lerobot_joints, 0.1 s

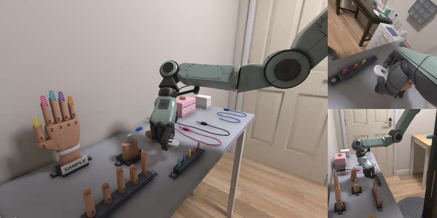R joints -52 30 63 37 -97 -96, 324 498 50, 0 0 -100, -87 49 0, 18, tips 22 30 129, 23 82 130, 8 52 77, -13 50 69. Torso joints 740. Base. Camera -157 622 349, 92 -21 -32, -23 -97 -2
{"j1.pos": -51.6, "j2.pos": 30.1, "j3.pos": 62.5, "j4.pos": 36.6, "j5.pos": -97.3, "j6.pos": -95.6, "grip.pos": 16, "thumb_x.pos": 22.3, "thumb_y.pos": 30.0, "thumb_z.pos": 128.7, "index_x.pos": 22.8, "index_y.pos": 82.1, "index_z.pos": 130.3, "middle_x.pos": 8.0, "middle_y.pos": 52.5, "middle_z.pos": 77.2, "ring_x.pos": -13.3, "ring_y.pos": 49.6, "ring_z.pos": 69.1, "t1.pos": 740.3, "forward.pos": 0.0, "left.pos": 0.0, "turn_left.pos": 0.0}

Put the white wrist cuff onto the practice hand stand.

{"j1.pos": -51.2, "j2.pos": 26.7, "j3.pos": 71.3, "j4.pos": 37.1, "j5.pos": -96.5, "j6.pos": -85.5, "grip.pos": 3, "thumb_x.pos": 22.6, "thumb_y.pos": 35.9, "thumb_z.pos": 127.1, "index_x.pos": 23.2, "index_y.pos": 76.5, "index_z.pos": 128.6, "middle_x.pos": 8.0, "middle_y.pos": 54.5, "middle_z.pos": 75.2, "ring_x.pos": -13.3, "ring_y.pos": 51.6, "ring_z.pos": 67.1, "t1.pos": 740.3, "forward.pos": 0.0, "left.pos": 0.0, "turn_left.pos": 0.0}
